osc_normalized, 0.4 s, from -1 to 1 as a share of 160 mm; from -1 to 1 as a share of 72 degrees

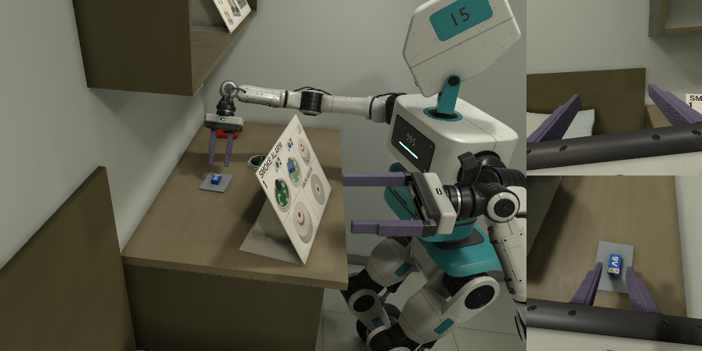R 630 -385 71, 21 46 -86, 91 -42 0, 45. L 473 340 370, 96 -27 -7, -26 -96 7, 128. Base. Camera 802 949 814, -21 -84 -51, -97 22 4

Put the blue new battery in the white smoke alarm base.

[0.030, 0.049, -0.094, 0.000, 0.000, 0.009, 0.29, 0.000, 0.000, 0.000, 0.000, 0.000, 0.000, -1.00, 0.000, 0.000, 0.000]
